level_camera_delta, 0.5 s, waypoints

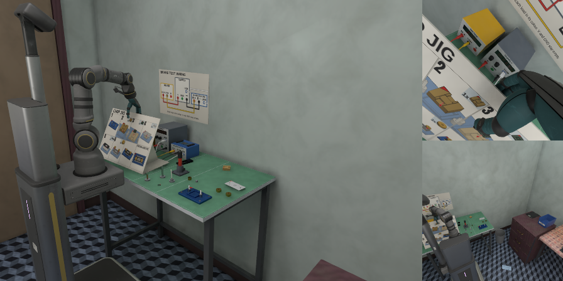R -435 396 1659, -22 94 -26, 61 34 71, 35, tips 13 16 105, 18 64 105, 3 62 105. Base. Camera 649, 1 30 95, 100 -2 0

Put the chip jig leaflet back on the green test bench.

R503486504503500497499t500500500i500499500m500500500 B500500500
